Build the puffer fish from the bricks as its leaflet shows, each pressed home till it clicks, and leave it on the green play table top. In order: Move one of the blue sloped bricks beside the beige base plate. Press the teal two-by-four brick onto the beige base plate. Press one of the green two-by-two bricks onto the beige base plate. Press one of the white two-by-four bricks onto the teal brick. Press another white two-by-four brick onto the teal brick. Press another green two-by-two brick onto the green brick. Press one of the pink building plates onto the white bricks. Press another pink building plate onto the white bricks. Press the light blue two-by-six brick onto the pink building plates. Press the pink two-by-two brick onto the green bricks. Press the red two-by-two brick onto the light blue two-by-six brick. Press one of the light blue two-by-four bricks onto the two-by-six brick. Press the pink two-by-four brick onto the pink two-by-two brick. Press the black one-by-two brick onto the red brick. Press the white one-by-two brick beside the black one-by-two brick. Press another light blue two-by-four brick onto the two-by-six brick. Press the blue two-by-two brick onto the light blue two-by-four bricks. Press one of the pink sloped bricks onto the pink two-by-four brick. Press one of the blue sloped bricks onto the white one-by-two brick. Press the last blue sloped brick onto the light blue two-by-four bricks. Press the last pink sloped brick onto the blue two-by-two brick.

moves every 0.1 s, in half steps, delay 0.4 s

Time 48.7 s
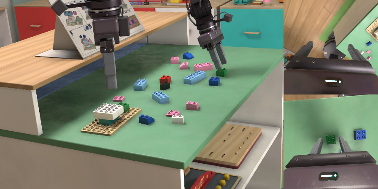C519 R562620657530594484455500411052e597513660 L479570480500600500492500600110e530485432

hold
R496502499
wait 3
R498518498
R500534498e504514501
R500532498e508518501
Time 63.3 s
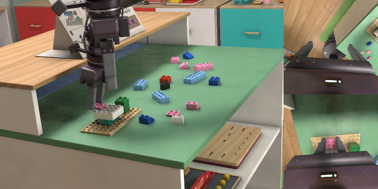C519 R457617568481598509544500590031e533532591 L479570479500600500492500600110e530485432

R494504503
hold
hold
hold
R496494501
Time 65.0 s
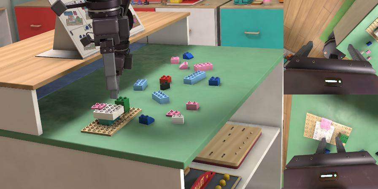C519 R479612569488599505483493598029e536523613 L478570479500600501492499600110e530485432

R582532503498432490500e522498537
R565534504498446490500
R547532504497462492500
R527526502497478496500
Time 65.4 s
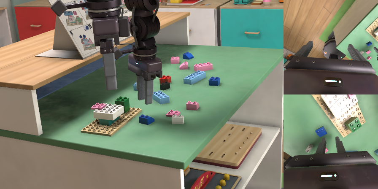C519 R500618570495600502432495573029e542523623 L479570479500600500492500600110e530485432

R510520500500490498500
hold
R498504502500500500500
hold
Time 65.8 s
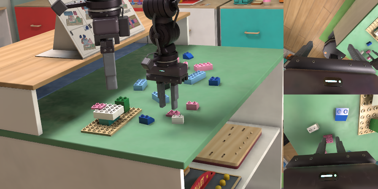C519 R512624570500600500413500549029e544524627 L478570479500600500492500600110e530485432

hold
R496512503
R496520503500500500471
hold
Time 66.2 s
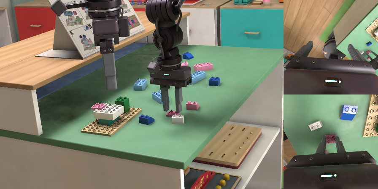C519 R512625570500600500412500547029e544525627 L478570479500600500492500600110e530485432

R498506500
hold
hold
hold
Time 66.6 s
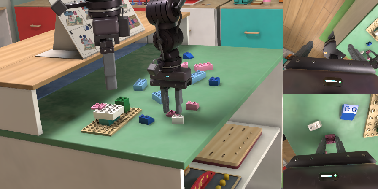C519 R512627570500600500412500547029e544526627 L478570479500600500492500600110e530485432

hold
R498498500
R496488501
R484472499
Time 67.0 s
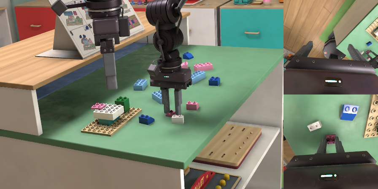C519 R512627570500600500412500547025e544526627 L479570479500600500492500600110e530485432

R471464495498500498500
R451462488493500497500
R433464485493498497500
R420468483493498497500
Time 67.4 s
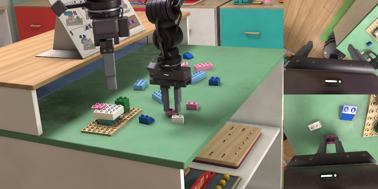C519 R511623570500600500412500547025e544524627 L478570479500600500492500600110e530485432

R414472482491498497500e473478458
R412472480492498499500
R416474481492496499500
R424486484491498497500
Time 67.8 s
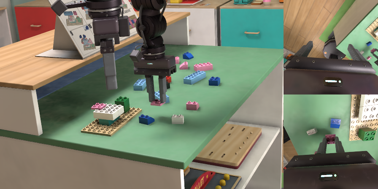C519 R497614566502600495412504546025e540521621 L478570479500600500492500600110e530485432

R437500488494498499500
R456516493496498501500
R473524496
R486526500
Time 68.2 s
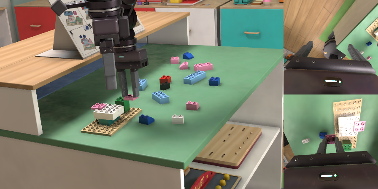C519 R479608562504599488411509544025e534518607 L479570479500600500492500600110e530486432

R492520501
R496512503
hold
hold
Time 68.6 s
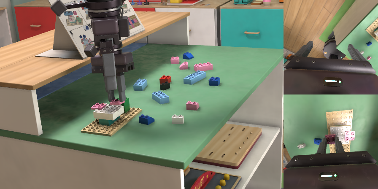C519 R473612560504599487410510543025e532521599 L478570479500600500492500600110e530486432

hold
R496506501500500498500
R498508498
R498512500
R496512501
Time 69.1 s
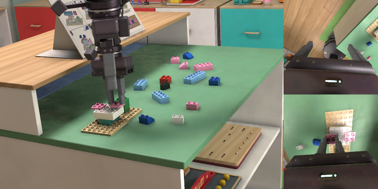C519 R473613561504599487410509543025e532521599 L478570479500600500492500600110e530486432

R494508499
R493506497
R498506498
R502506500504500501500
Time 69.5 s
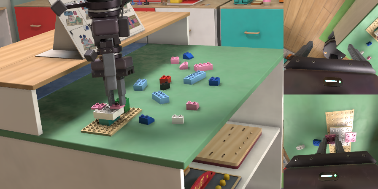C519 R473614560505599487410510543025e532522598 L478570479500600500492499600110e530486432

R500508500507500503500
R496508499509500503500
R496508501515500504500
R496510501517500505500
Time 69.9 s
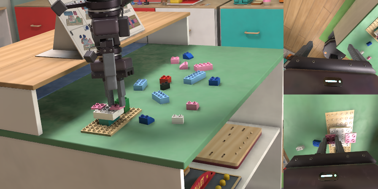C519 R473614560504599487410510543025e532522598 L478570479500600500492499600110e530486432

R496512503511500504500
R496516503
hold
hold
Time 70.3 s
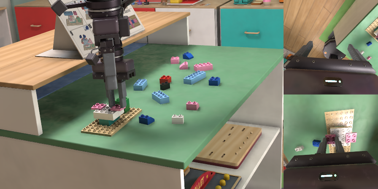C519 R474615559501600497410503544025e531522595 L479570479500600500492500600110e530486432

hold
R496508503500500498510
R496506503500500498509
hold
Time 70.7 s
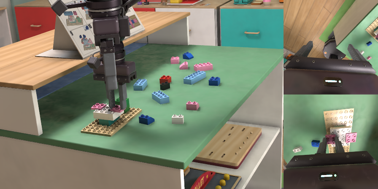C519 R474616559500600500410500544025e531522594 L479570479500600500492499600110e530486432

hold
hold
R498504502
R498496502
R499484506500502500500
